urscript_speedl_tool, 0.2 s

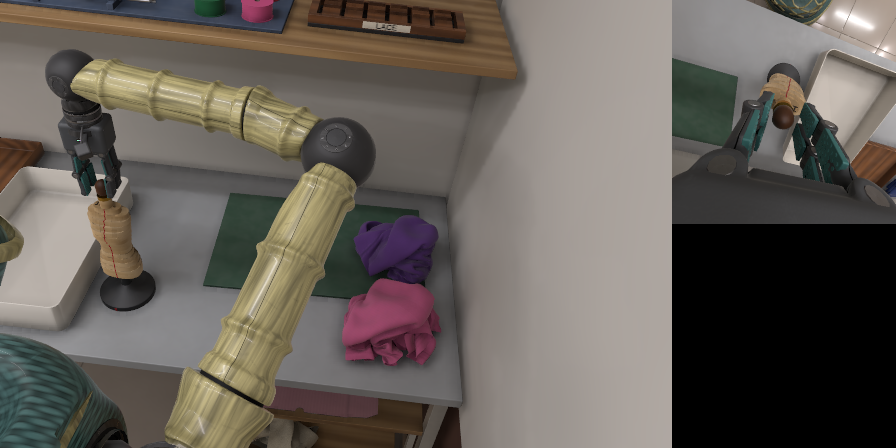R -409 733 889, 0 100 0, -100 0 6, 37. Base. Camera 1058, 5 67 74, 100 -8 0

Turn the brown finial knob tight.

speedl(in_tool([-0.001, -0.001, -0.004, 0.00, 0.00, 0.03]), a=5)
rq_move(214)
set_base([0.000, 0.000, 0.00])
